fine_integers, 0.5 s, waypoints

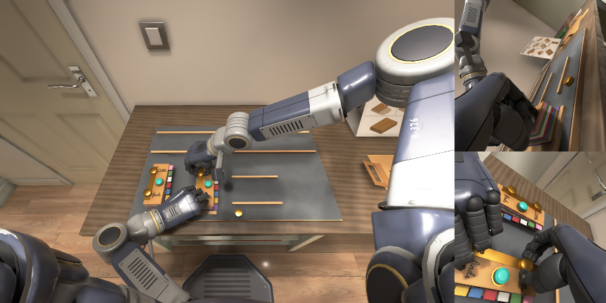R 400 85 956, 0 0 -100, 22 98 0, 17, tips 16 32 124, 24 64 125, 6 64 125, -10 41 59, -21 41 53. L 302 68 946, 53 -40 -74, -25 77 -59, 0, tips 21 -44 81, 17 -50 125, 6 -44 74, -10 -40 66, -22 -39 59. Base. Head 0 54. Camera 105 0 1478, 59 0 -81, 0 -100 0
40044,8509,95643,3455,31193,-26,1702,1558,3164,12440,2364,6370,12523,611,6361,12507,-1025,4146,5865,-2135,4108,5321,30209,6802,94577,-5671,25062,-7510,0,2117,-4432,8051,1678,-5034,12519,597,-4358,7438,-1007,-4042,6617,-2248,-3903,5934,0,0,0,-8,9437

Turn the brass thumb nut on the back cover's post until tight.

40019,8572,95622,8572,30212,-53,179,1606,3483,12342,2366,6141,12414,609,6093,12423,-1025,4146,5963,-2054,4017,5395,30244,6819,94229,-5694,25126,-7468,0,2200,-4422,8117,1665,-5114,12442,579,-4347,7419,-999,-4023,6652,-2217,-3828,5990,9,4,2,-5,9437
